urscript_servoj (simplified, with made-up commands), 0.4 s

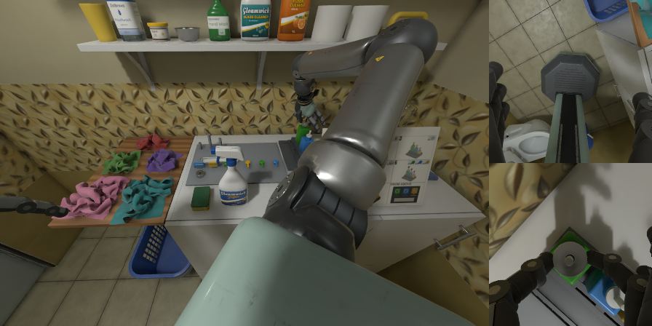R joints 23 123 -54 84 -63 3 -97, 192 -871 1008, -12 -48 -87, -97 23 1, 30, tips 0 -25 145, 23 81 144, 0 22 146, -23 79 145. L joints 142 10 -117 96 -69 49 -98, 486 29 1131, 0 0 -100, 0 -100 0, 126, tips 0 76 145, 23 -74 147, 0 -74 147, -23 -74 147. Torso joints 676. Base. Head -61 42. Camera 95 -75 1409, 36 -64 -68, -87 -49 0
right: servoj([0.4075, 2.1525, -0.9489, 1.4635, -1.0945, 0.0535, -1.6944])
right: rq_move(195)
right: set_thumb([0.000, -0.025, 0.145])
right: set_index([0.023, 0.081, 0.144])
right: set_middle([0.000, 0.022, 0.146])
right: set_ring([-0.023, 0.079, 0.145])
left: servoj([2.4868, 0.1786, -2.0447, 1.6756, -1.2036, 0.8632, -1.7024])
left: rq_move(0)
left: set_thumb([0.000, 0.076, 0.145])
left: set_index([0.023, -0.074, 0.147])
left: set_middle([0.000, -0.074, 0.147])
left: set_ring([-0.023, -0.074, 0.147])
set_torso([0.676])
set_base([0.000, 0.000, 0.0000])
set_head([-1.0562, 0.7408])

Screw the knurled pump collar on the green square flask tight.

right: servoj([0.3945, 2.1425, -0.9411, 1.4464, -1.1039, 0.0617, -1.6957])
right: rq_move(224)
right: set_thumb([0.000, -0.015, 0.142])
right: set_index([0.023, 0.080, 0.145])
right: set_middle([0.000, 0.009, 0.142])
right: set_ring([-0.023, 0.078, 0.145])
left: servoj([2.4870, 0.1775, -2.0449, 1.6740, -1.2040, 0.8645, -1.7031])
set_base([0.000, 0.000, -0.0002])
